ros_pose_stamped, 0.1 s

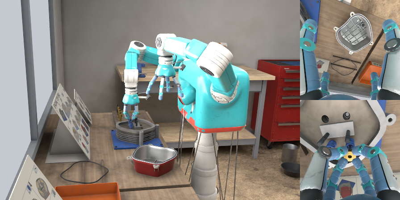R 408 -20 950, -1 -1 -100, 79 62 -1, 15, tips 0 -14 123, 14 0 122, 0 14 123, -15 0 123. L 299 241 1140, -1 1 -100, -90 43 1, 126, tips 0 73 123, 73 0 123, 0 -73 123, -73 0 123. Base. Camera 601 1528 1469, -18 -95 -26, -98 17 3
right_pose: {position: {x: 0.4085, y: -0.0200, z: 0.9499}, orientation: {x: -0.437, y: -0.899, z: 0.006, w: 0.002}}
right_gripper: {position: 0.0150}
right_thumb: {thumb_x: 0.0000, thumb_y: -0.0141, thumb_z: 0.1226}
right_index: {index_x: 0.0139, index_y: 0.0000, index_z: 0.1222}
right_middle: {middle_x: 0.0000, middle_y: 0.0143, middle_z: 0.1227}
right_ring: {ring_x: -0.0146, ring_y: 0.0000, ring_z: 0.1226}
left_pose: {position: {x: 0.2990, y: 0.2405, z: 1.1396}, orientation: {x: 0.534, y: -0.845, z: -0.004, w: 0.001}}
left_gripper: {position: 0.1261}
left_thumb: {thumb_x: 0.0000, thumb_y: 0.0727, thumb_z: 0.1231}
left_index: {index_x: 0.0728, index_y: 0.0000, index_z: 0.1231}
left_middle: {middle_x: 0.0000, middle_y: -0.0728, middle_z: 0.1231}
left_ring: {ring_x: -0.0728, ring_y: 0.0000, ring_z: 0.1231}
base: {forward: 0.0000, left: 0.0000, turn_left: 0.000}

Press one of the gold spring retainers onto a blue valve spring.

right_pose: {position: {x: 0.4085, y: -0.0205, z: 0.9499}, orientation: {x: -0.437, y: -0.899, z: 0.006, w: 0.002}}
right_gripper: {position: 0.0003}
right_thumb: {thumb_x: 0.0000, thumb_y: -0.0004, thumb_z: 0.1151}
right_index: {index_x: -0.0031, index_y: -0.0010, index_z: 0.1132}
right_middle: {middle_x: 0.0000, middle_y: -0.0050, middle_z: 0.1110}
right_ring: {ring_x: 0.0038, ring_y: 0.0000, ring_z: 0.1120}
left_pose: {position: {x: 0.2991, y: 0.2403, z: 1.1396}, orientation: {x: 0.534, y: -0.845, z: -0.004, w: 0.001}}
